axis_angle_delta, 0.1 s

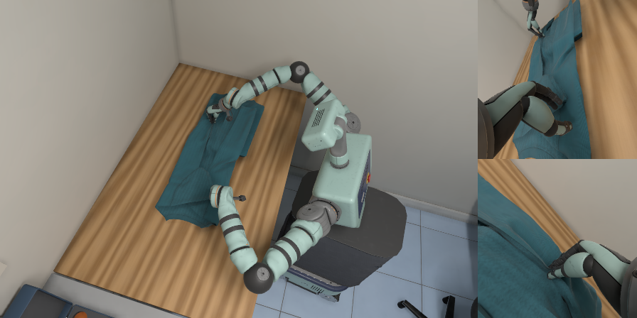R 712 -109 864, 1 0 -100, 99 12 1, 0, tips 12 34 106, 18 45 106, 1 44 107. L 509 258 867, -7 7 -99, -70 70 10, 35, tips 12 -16 104, 18 -63 105, 3 -63 105. Base. Camera 250 791 2061, 18 -52 -83, -91 -40 5

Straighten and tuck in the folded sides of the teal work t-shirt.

right position: 0.2 0.0 -0.1; rotation: -0.29 0.95 0.10 0.6; thumb: 0.3 2.8 -1.1; index: -0.2 -1.9 -0.8; middle: 0.3 -1.2 -0.6
left position: 0.0 0.0 0.0; gripper: 3.5; thumb: 0.0 0.0 0.0; index: 0.0 0.0 0.0; middle: 0.0 0.0 0.0
base: 0.0 0.0 0.0
